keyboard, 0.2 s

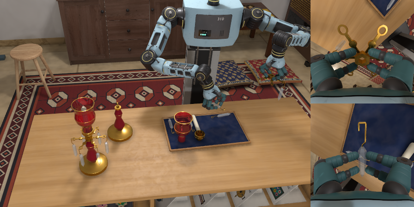R 333 1015 1242, 42 90 -12, -81 31 -49, 11, tips 19 -14 108, 19 14 108, -19 14 108, -19 -14 108. L 597 869 1300, 0 100 -1, -73 0 69, 22, tips 19 19 109, 19 -19 109, -19 -19 109, -19 19 109. Base. Camera 1118, 0 62 78, 100 -1 0

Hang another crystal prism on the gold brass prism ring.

R> d33 r22 k7 q6 l8 x11 L> x15
